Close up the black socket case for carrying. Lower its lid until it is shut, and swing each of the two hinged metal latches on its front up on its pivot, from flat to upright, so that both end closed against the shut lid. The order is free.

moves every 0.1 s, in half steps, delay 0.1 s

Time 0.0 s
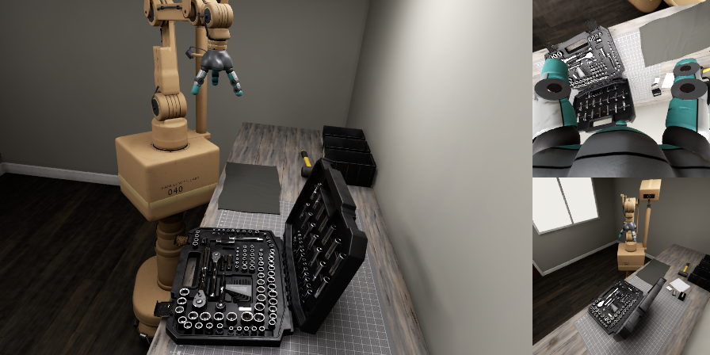C528 R465585560501600500577500564133t500420620i570540620m430540620e400540647

hold
R514506493501502498500
R534514481502506494500
R559526466504512491500
R580536453505518489500
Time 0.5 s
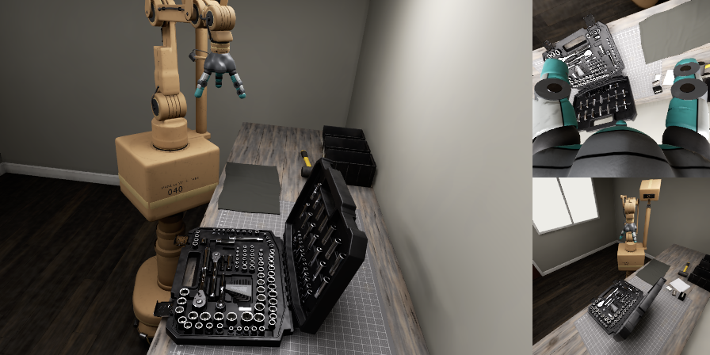C528 R470587558503600501579497562133t500420620i570540620m430540620e402540645

R591542447505520487500
R595542444504520486500
R594542446504520484500
R596542447506520485500
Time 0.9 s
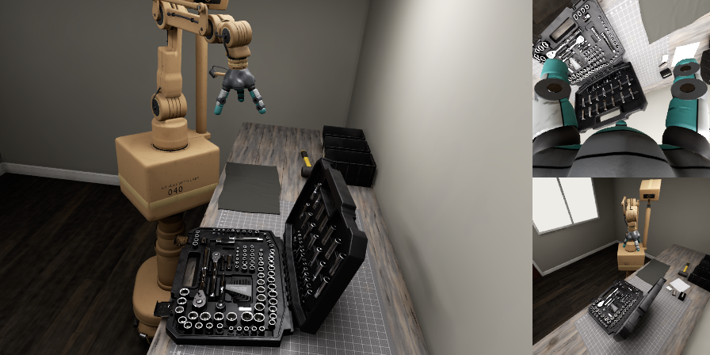C528 R489595547512599503586488550133t500420620i570540620m430540620e413540632

R597542445504520484500
R595544444504520484500
R594542446504520484500
R595542449504518484500
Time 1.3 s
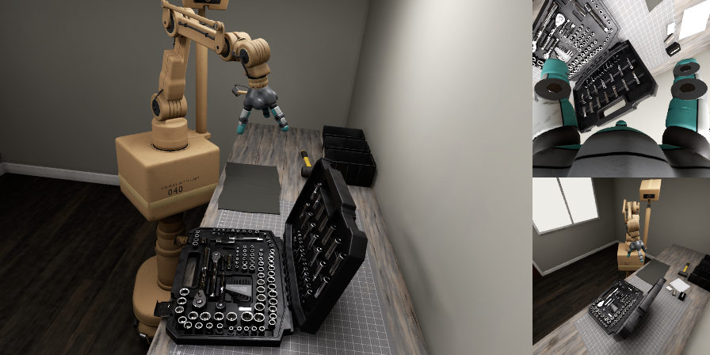C528 R509605535523597505590477536133t500420620i570540620m430540620e425544617

R596542447504518484500
R595542444506520485500
R595542444504520484500
R594542446504520484500
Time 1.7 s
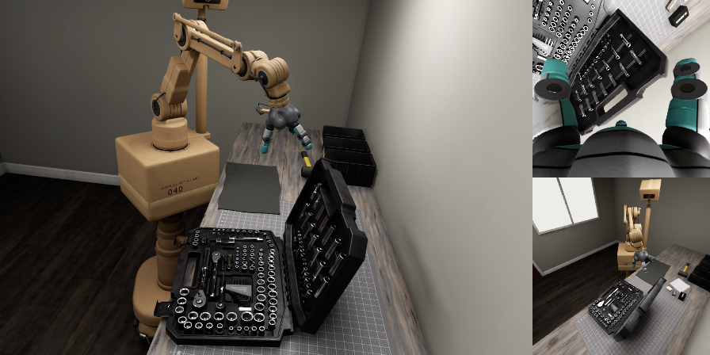C528 R529614524533594505592467522133t500420620i570540620m430540620e437553604

R595542449504520484500
R596542447504520484500
R583536452504518486500
R565528462503514488500
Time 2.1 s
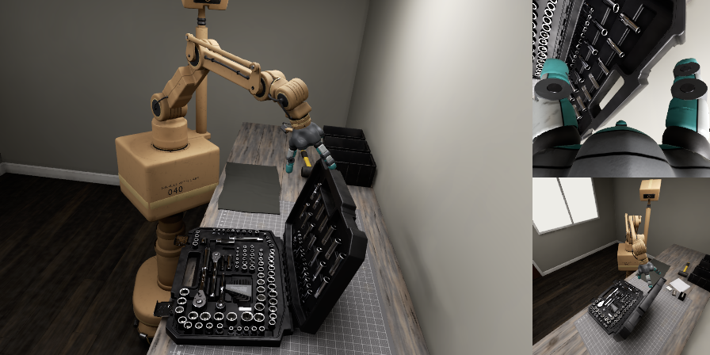C528 R549623513543590503590457508133t500420620i570540620m430540620e450566592

R540516477501510492500
R517506490
hold
hold
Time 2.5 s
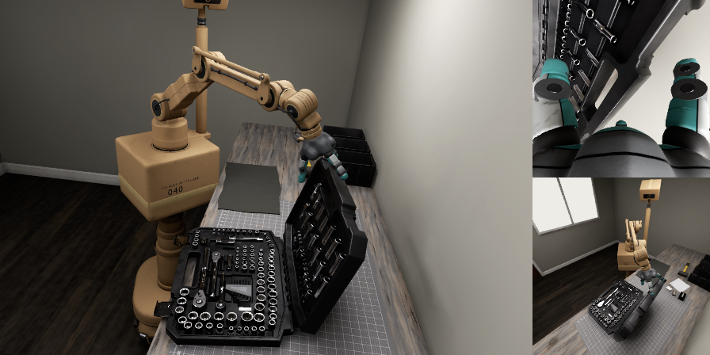C528 R556626508547588502588453502133t500420620i570540620m430540620e456575587

hold
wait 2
R497496501
hold
hold
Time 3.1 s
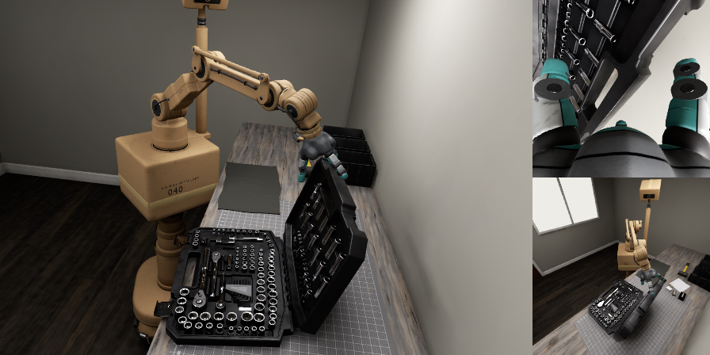C528 R556626509547588501588453502133t500420620i570540620m430540620e456574587

hold
R524516506500500506500t500502500i498499500m502499500
R548532509499500513500t500506500i495497500m505497500
R562542508499500513500t500509500i493496500m507496500
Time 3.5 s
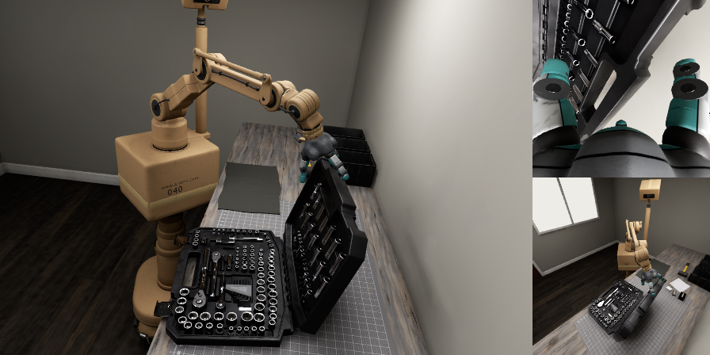C528 R559628509545589501589455503133t500421620i568539620m432539620e457576587

R555540503500500511500t500510499i492495499m508495499
R530534502500500506500t500510499i491495499m509495499
R506528500500500504500t500510500i491495500m509495500
R484512502t500511500i491495500m509495500
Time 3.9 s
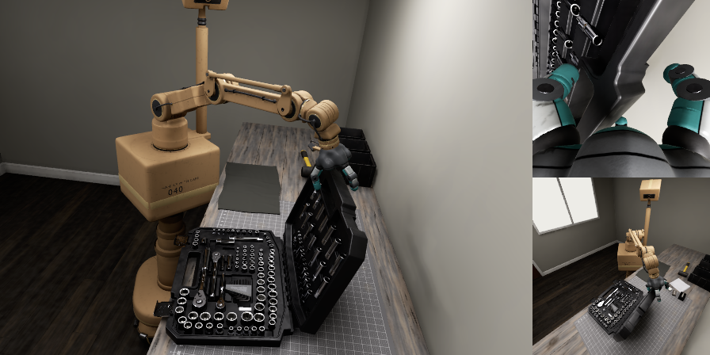C528 R568636510538592501592462503112t500433619i558533620m442533620e467592583

R467496501499500502500t500501500i499500500m501500500
R452482500t500505500i494496500m506496500
R436474497t500506500i493496500m509495500
R415468495501502503500t500507500i492495500m511494500
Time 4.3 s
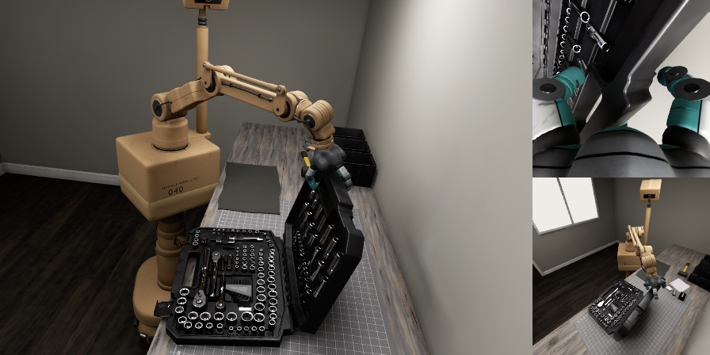C528 R562635510537593501593463504101t500440620i552530620m445532619e464586585

R402466496500502504500t500505500i494496500m511494500
R393470497500502504500t500504500i495497500
R389476497500502504500t500499500i502501500m504498501
R389484497500502504500
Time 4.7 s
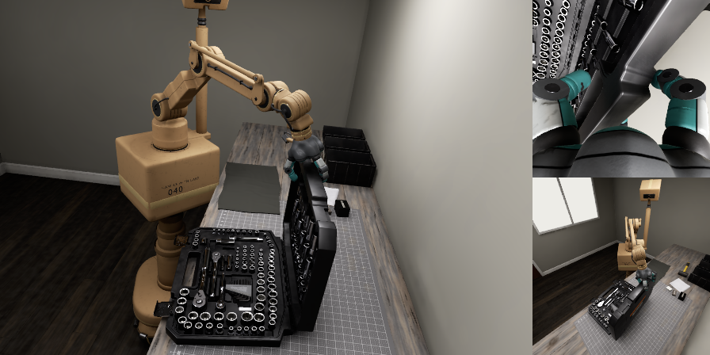C528 R543630509535594501594465504086t500447620i545526620m452528619e453571589

R395492498i504502499
R402496496501500498500
R404500497500500496500
R402514496502500490500
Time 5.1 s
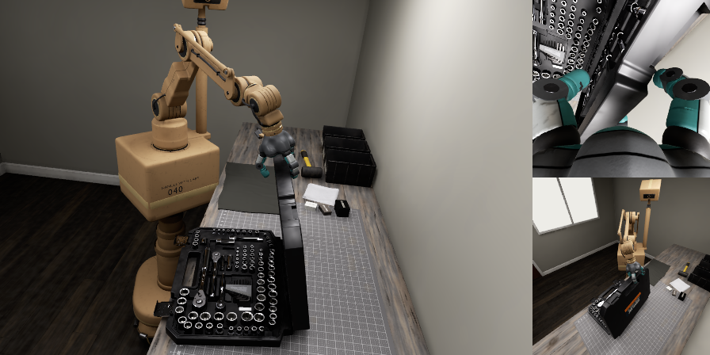C528 R521628508535594501594465503090t500445620i548528619m452527620e441560594

R399528497502500486500i499500500m500500499
R396538496502500479500
R396542496501500472500
R399550497502500470500t500504500
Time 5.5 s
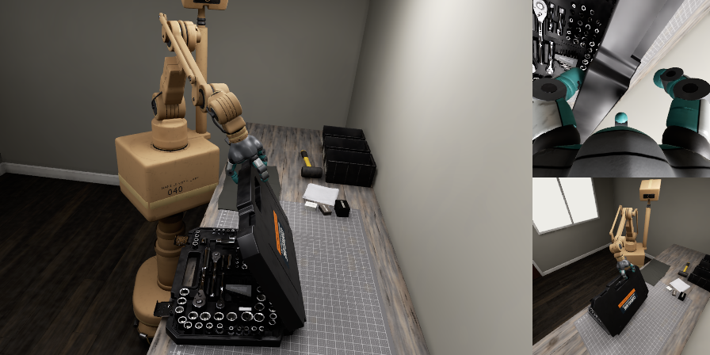C528 R499635508547588502588453503092t500441620i548528619m453527619e429553597

R401556498502500470500t500506500
R406562498502500470500t500507500
R410568497502500470500t500508500
R415574497502500470500t500509500
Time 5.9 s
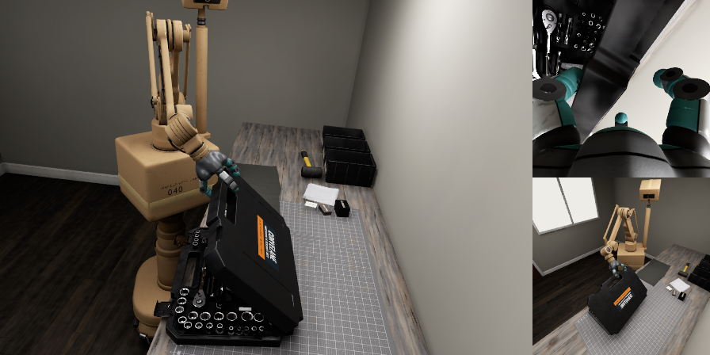C528 R479647507566575501575434502093t500440620i548528619m453527619e420553594

R418578499503498471500t500510500
R425584499503498471500
R434586498503500473500t500510499
R448572500501500477500t500511499
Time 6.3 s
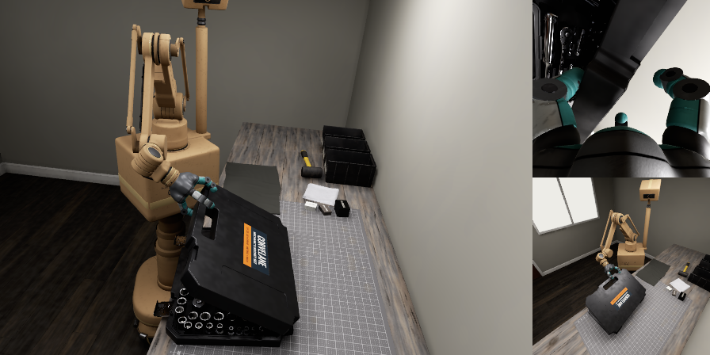C528 R463665506581558503558419502092t500441620i548528619m453527619e413562580

R463554500502500486500
R480526502500500494500t500511499
Rt500512499
R497494503
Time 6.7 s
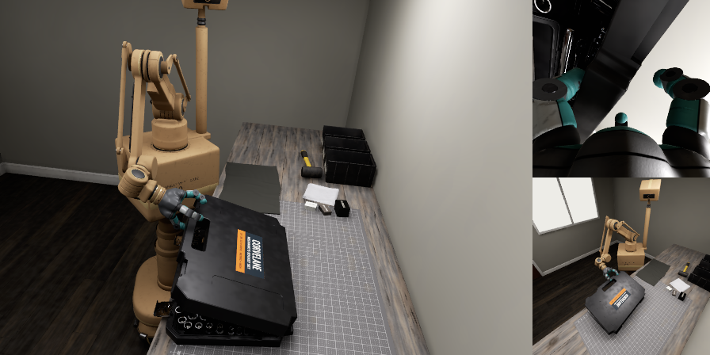C528 R456676506587548503548413501091t500442620i548528619m453527619e408574568

Rt500512499
R497494501
R497502501t500512498e500502504
R497516503e500516504
R497532501e500532504
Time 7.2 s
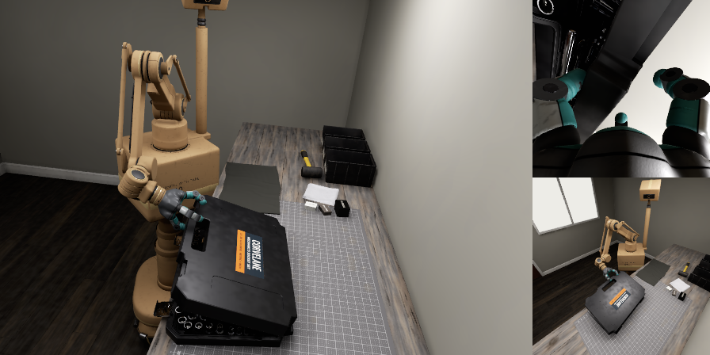C528 R456677506587549503549413501090t500444619i548528619m453527619e408575568

R499544502t500511499e502544501
R503550503e503548499
R506548502e503546499
R507536503e504538502
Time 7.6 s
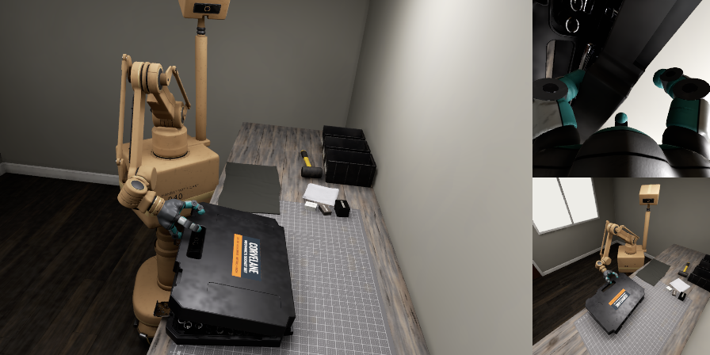C528 R455688506587550502550413501089t500446619i548528619m453527619e407584567

R506534502t500509500e503538503
R506538502e503540503
R506536502e504538502
R506528502t500508500e503532508
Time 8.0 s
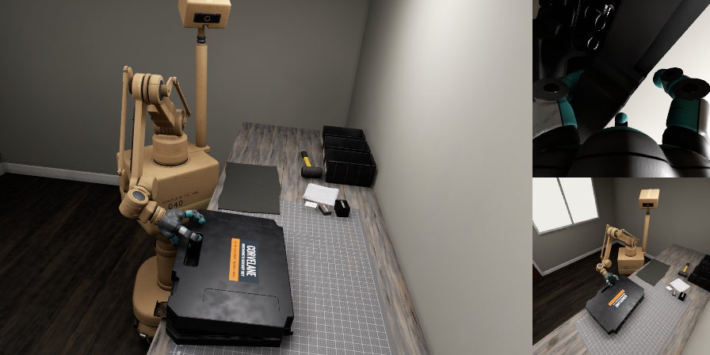C528 R455697506587550503550413501088t500447619i548528619m453527619e408593567

R506518502t500507500e504524512
Rt500506501
Rt500505501
hold
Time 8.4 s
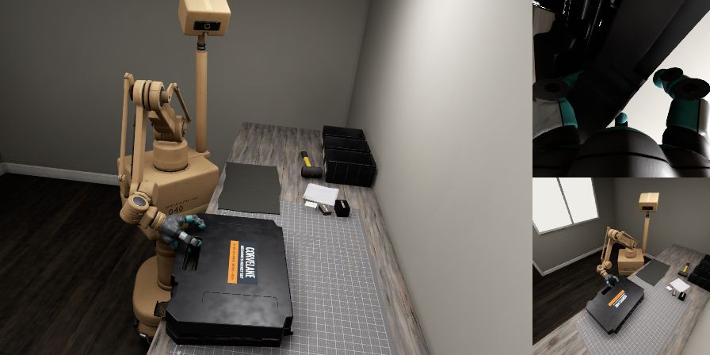C528 R455701506587549503549413501088t500447619i548528619m453527619e408599568

hold
Rt500505500
R501494503t500503500i501501500m498501500
R490492502t500499501i504502500m495503500
R480492502t500494501i507504500m492504500
R473490502t500489501i509505500m491505500
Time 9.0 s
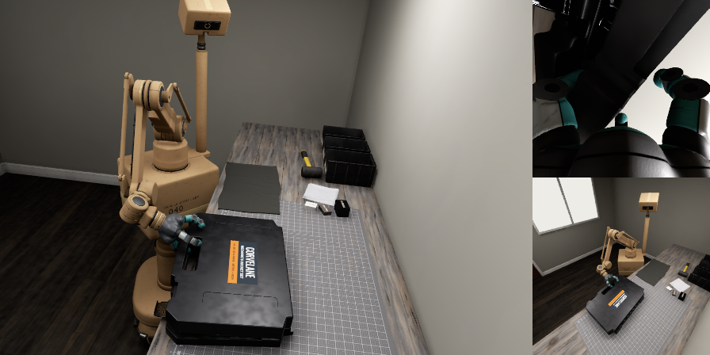C528 R455700506587549503549413501092t500445620i550529619m450529619e407599568

R471490501t500483500i510506500m490506500
R470494498500500504500t500482498m493504500
R470500498t500482497
R466508499t500481496
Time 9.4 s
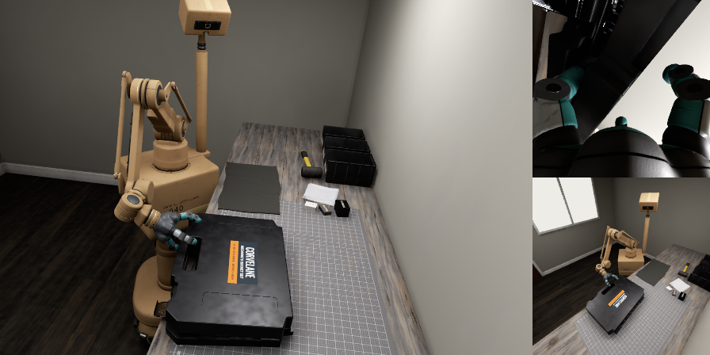C528 R450699506588548503548412501110t500440622i559534620m441534620e405598569

R460516503t500480495
R448524515500498504500t500477494
R449526533501494503500t500496498
R461526557499490502500t500506501
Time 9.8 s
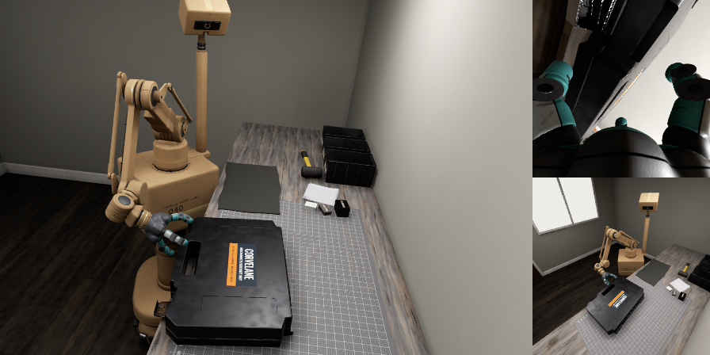C528 R442701507587549503549413502124t500422618i561535619m439535620e400599568

R473524569499488502500t500509502
R489516567500490500500
R505508556500492500500
R520500536
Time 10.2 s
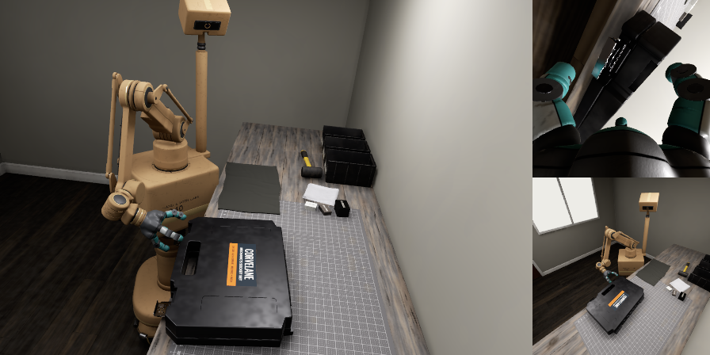C528 R436706520586550509549413505120t500428619i561535619m439535620e397600568

R528492520
R528482510
R524470504
R522458500
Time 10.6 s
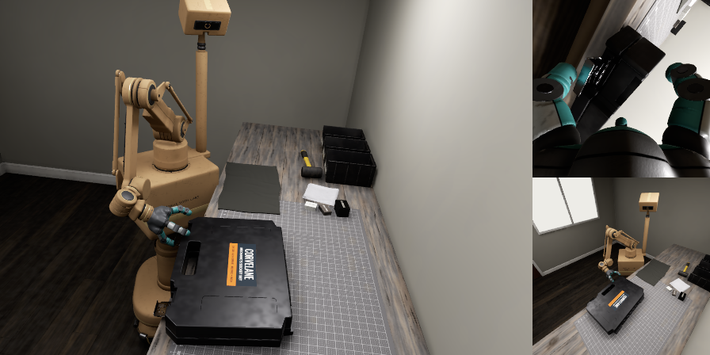C528 R442704525586550511550413506120t500429619i561535619m439535620e400596571

R522454500
R527458503
R532464502
R534476501t500501501
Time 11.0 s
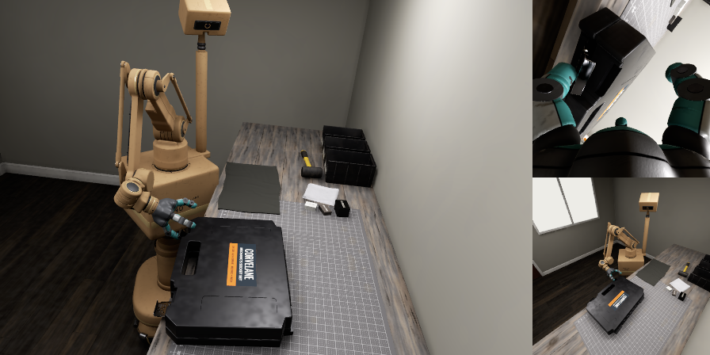C528 R446696526586550511550413506120t500429619i561535619m439535620e403591575

R532486500
R530494502t500501500
R525496502
R521500502
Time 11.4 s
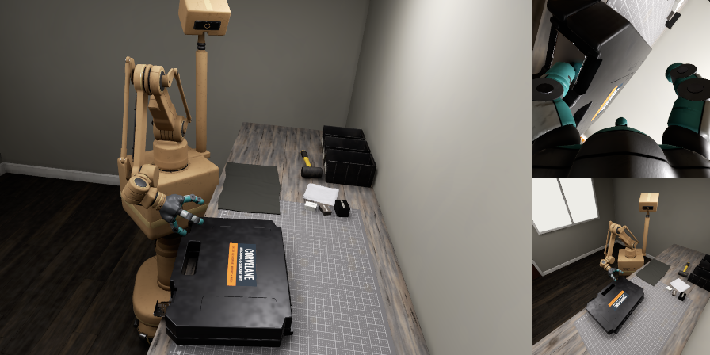C528 R452693526586551511550414506122t500426619i561535619m439535620e406588578

Rt500507502
Rt500510503
Rt500511503
R505504498500500494500t500512504
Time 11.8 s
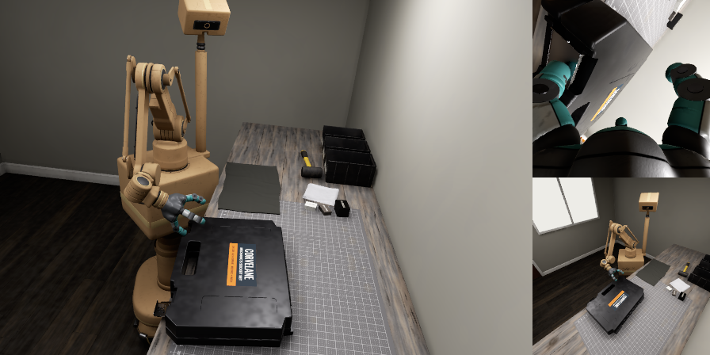C528 R453692526585552510552415506124t500423617i561535619m439535620e407587579

R484504491t500513504
R464504477500502494500t500514504
R454506455500506496500t500511503
R454508433500508496500t500502500
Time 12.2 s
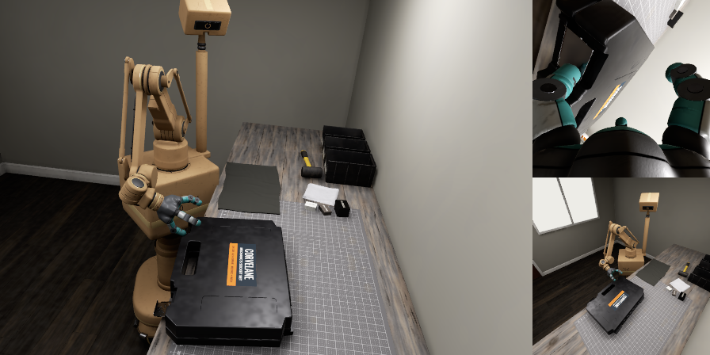C528 R449693523585551510551414505116t500435621i561535619m439535620e405588578

R465512418501508498500t500495499
R476516406500510500500t500493498
R485518401500512500500
R490518398498514499500
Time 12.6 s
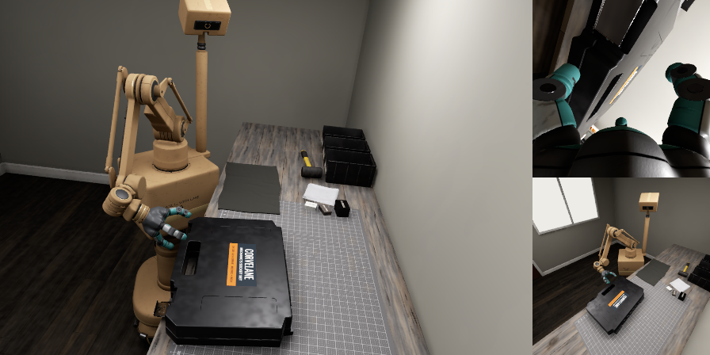C528 R442696505586550504550414502118t500432620i561535619m439535620e401595571

R492518393498514499500
R494520389500512500500
R493520387500512500500
R493522387500512500500
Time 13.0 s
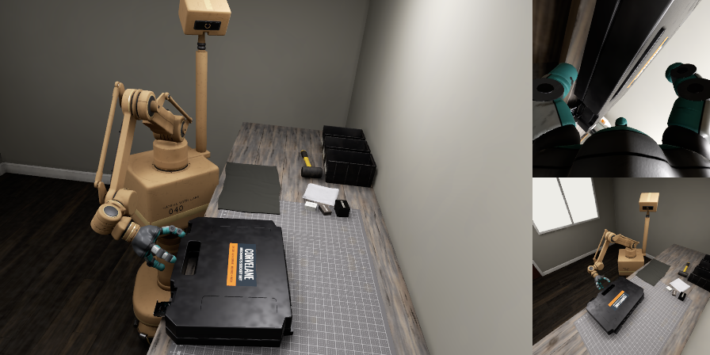C528 R440700482587550497550413497119t500430619i561535619m439535619e400606563

R493520391500512500500
R495520396499512502500
R499520404497510501500
R501518414498508499500
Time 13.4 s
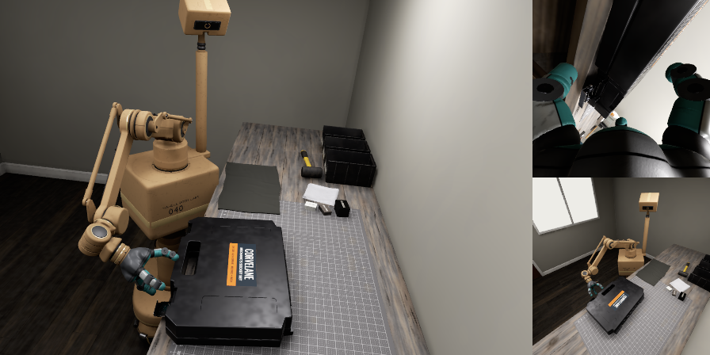C528 R438704460586550491550414494119t500430619i561535619m439535619e399622555

R508512430
R514506450
R525498471
R531490487
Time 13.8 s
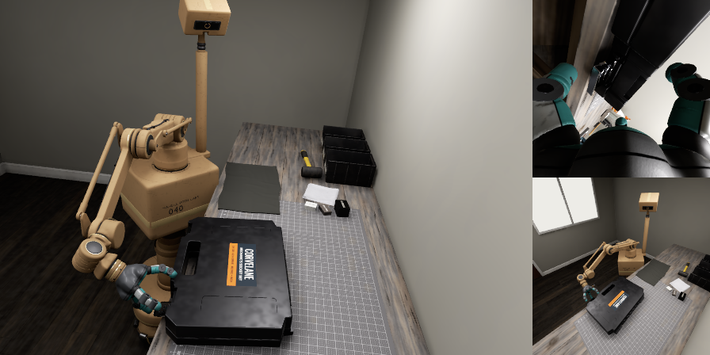C528 R440707446586550489549413493119t500430619i561535619m439535619e400637550

R528478496
R523466501
R521456502
R523452501
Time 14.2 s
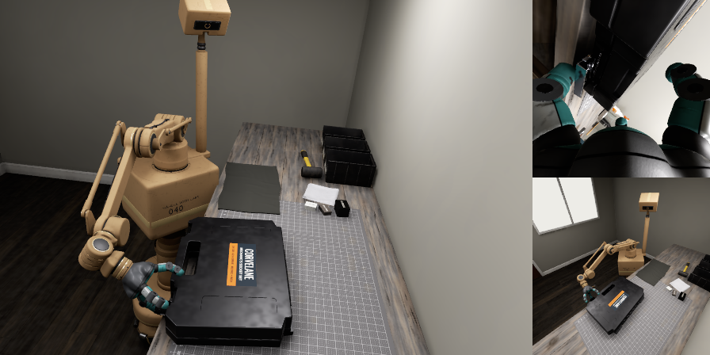C528 R446702445586550488549413493120t500429619i561535619m439535619e403636550

R528458501
R533468503
R535480504
R533488503
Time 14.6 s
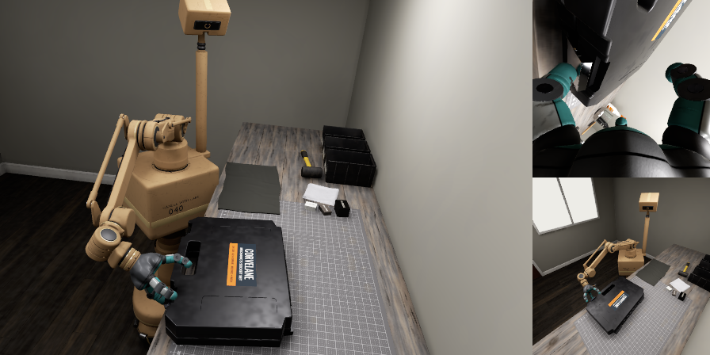C528 R452694445586550488549413493120t500429619i561535619m439535619e406630552

R530494502
R526496500
hold
Rt500506502
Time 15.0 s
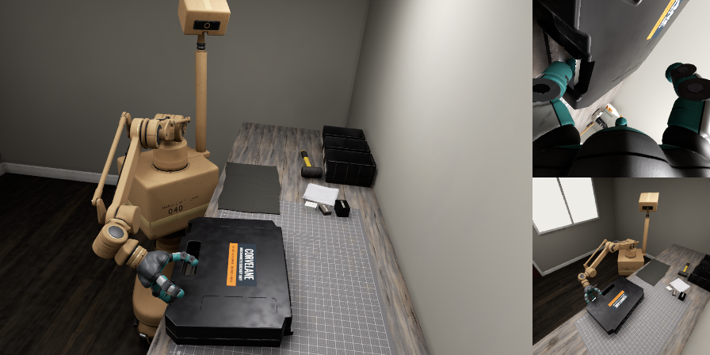C528 R456692445585551488550414493123t500424617i561535619m439535619e408628552

Rt500508503
R514504502500500496500t500510503
R508502501t500508504i502501500m498501500
R485496500t500505504i505503500m495503500
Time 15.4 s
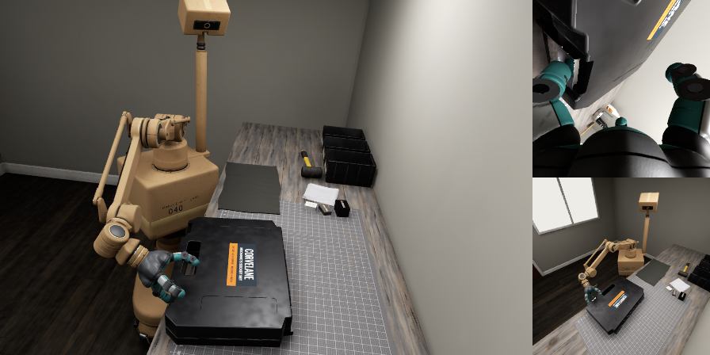C528 R456692445584552488552415493123t500424617i561535619m439535619e408627553

R455486499t500501504i508504500m492505500
R432464498t500502504m493504500
R425442499t500495500i504502500
R435420499t500495498
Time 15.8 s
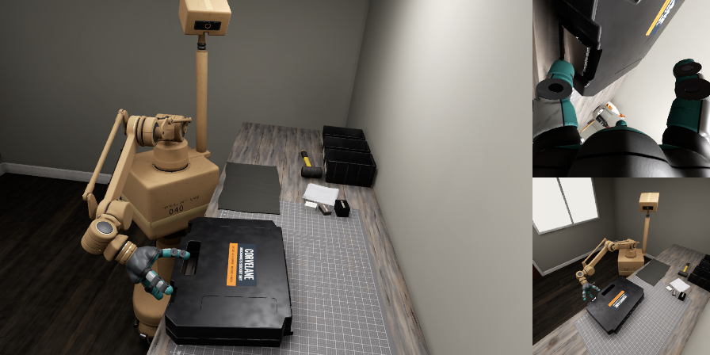C528 R446687445585550488550414493133t500425622i569540619m431540619e405626553

R453410498
R474416500t500497498
R491436501
R500466500
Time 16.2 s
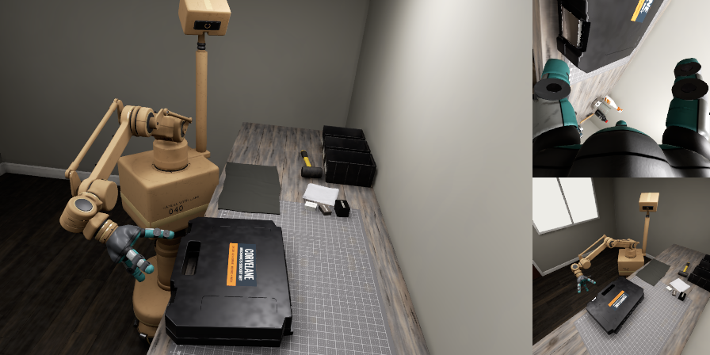C528 R438670445586550488550414493133t500420620i570540619m430540619e400619556

hold
R500500500
hold
hold
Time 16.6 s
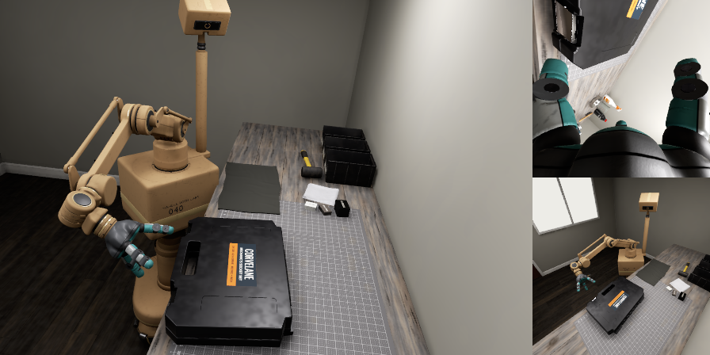C528 R438668445586550488549413493133t500420619i570540619m430540619e400617557

hold
hold
hold
hold
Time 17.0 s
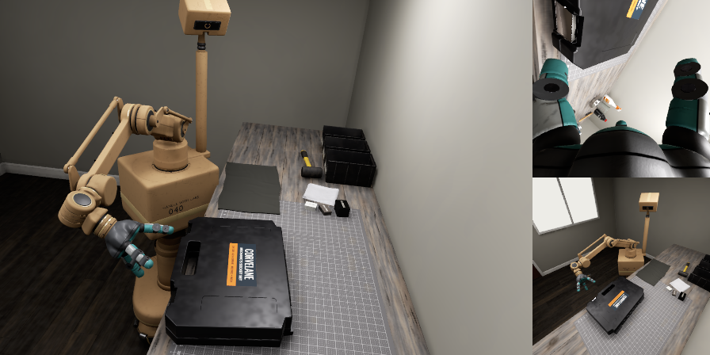C528 R438668445586550488549413493133t500420619i570540619m430540619e400617557

hold
hold
hold
hold
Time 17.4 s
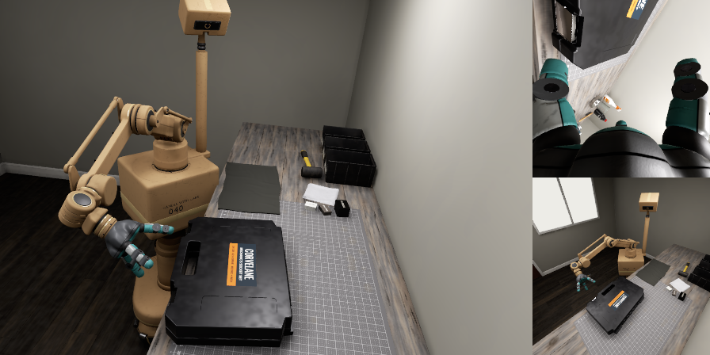C528 R438668445586550488549413493133t500420619i570540619m430540619e400617557

done
